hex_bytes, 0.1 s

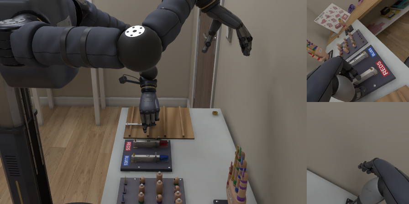R 213 274 890, 0 100 0, 100 0 -6, 96, tips 15 -12 123, 21 106 124, 4 106 125, -13 107 122, -28 104 102. L -29 631 1029, 1 100 -10, -1 10 100, 7, tips 15 -31 124, 16 -62 126, 6 -44 74, -10 -40 66, -21 -39 60. Camera 699, 0 45 89, 100 0 0

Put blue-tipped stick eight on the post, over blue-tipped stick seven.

8008008008008008000008008008008008008008008008008008008008008008008319217F3800800800ED3800800800800800800800800800800800800800800800
